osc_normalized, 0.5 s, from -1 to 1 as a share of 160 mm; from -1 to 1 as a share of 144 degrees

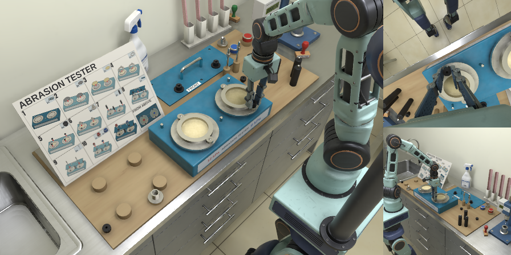R 366 -78 141, -1 0 -100, 22 98 0, 24. Base. Camera -91 670 1002, 46 -46 -76, -70 -72 1

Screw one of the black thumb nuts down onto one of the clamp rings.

[0.000, 0.000, 0.000, 0.004, 0.000, 0.434, 0.44, 0.000, 0.000, 0.000]
